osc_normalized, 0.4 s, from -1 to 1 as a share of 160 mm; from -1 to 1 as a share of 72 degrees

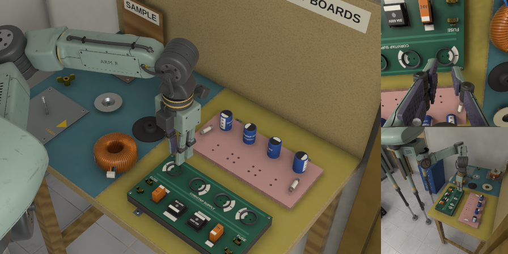R 600 -144 87, -1 0 -100, 29 96 0, 23. Base. Camera -123 -556 1008, 62 33 -71, 47 -88 0

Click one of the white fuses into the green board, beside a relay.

[0.571, 0.013, -0.061, 0.000, 0.001, -0.059, 0.62, 0.000, 0.000, 0.000]
